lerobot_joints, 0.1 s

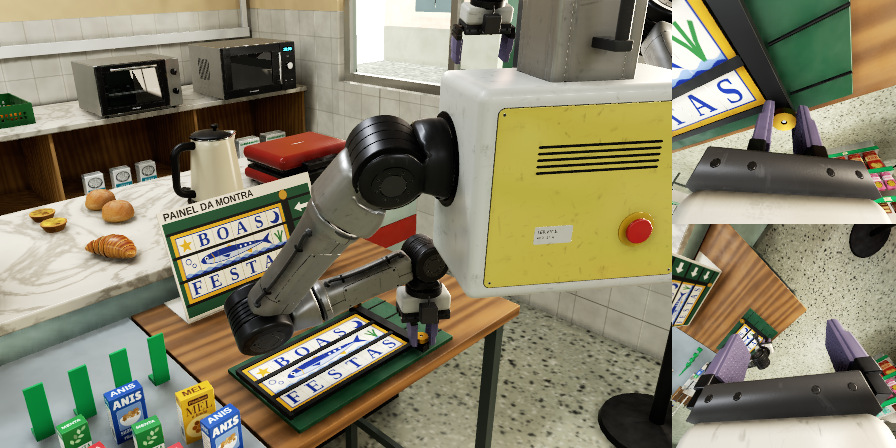R joints 113 23 -80 93 101 -104 72, 507 -59 544, 21 0 -98, 0 -100 0, 94. L joints 18 36 -68 134 31 -104 79, 231 120 41, 0 0 -100, 2 -100 0, 25. Torso joints 424. Base. Camera -724 388 697, 92 -10 -39, -12 -99 -2
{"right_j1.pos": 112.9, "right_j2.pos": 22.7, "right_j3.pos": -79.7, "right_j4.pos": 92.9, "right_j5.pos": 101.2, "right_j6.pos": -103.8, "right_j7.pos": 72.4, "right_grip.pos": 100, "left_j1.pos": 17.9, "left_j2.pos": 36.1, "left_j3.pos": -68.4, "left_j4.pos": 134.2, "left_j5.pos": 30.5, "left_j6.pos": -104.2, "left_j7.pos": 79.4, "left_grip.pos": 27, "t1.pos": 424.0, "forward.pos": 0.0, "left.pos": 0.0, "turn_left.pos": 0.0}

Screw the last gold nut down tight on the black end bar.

{"right_j1.pos": 112.9, "right_j2.pos": 22.7, "right_j3.pos": -79.7, "right_j4.pos": 92.8, "right_j5.pos": 101.2, "right_j6.pos": -103.8, "right_j7.pos": 72.3, "right_grip.pos": 100, "left_j1.pos": 25.9, "left_j2.pos": 37.9, "left_j3.pos": -77.1, "left_j4.pos": 134.0, "left_j5.pos": 33.9, "left_j6.pos": -100.2, "left_j7.pos": 55.6, "left_grip.pos": 18, "t1.pos": 424.0, "forward.pos": 0.0, "left.pos": -0.1, "turn_left.pos": 0.0}
